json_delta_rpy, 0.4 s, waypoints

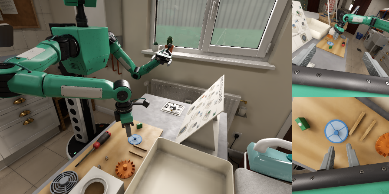R 581 -431 78, 7 6 -100, 55 -84 -2, 28. L 580 102 270, 0 -100 -7, -98 -1 19, 110. Base. Camera 810 -886 525, -28 84 -47, 94 33 3

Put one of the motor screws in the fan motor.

{"right": {"position": {"x": -42.4, "y": -115.8, "z": -6.6}, "rotation": {"roll": -2.8, "pitch": 3.6, "yaw": -2.7}, "grip": 0.22}, "left": {"position": {"x": 0.0, "y": -0.2, "z": 0.0}, "rotation": {"roll": 0.0, "pitch": -0.1, "yaw": 0.0}}}
